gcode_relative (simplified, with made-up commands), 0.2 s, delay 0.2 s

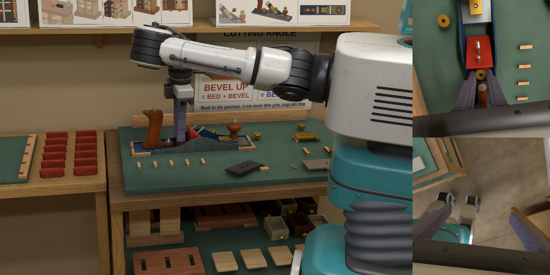R 269 -200 302, 0 0 -100, 0 -100 0, 128. L 303 574 61, 0 0 -100, -85 -52 0, 23. Base. Camera -977 162 682, 88 23 -42, 27 -96 4

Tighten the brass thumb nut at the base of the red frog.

T2 G91 G1 X0.6 Y0.4 Z-0.1 A0.0 B0.1 C-1.0 S38.1
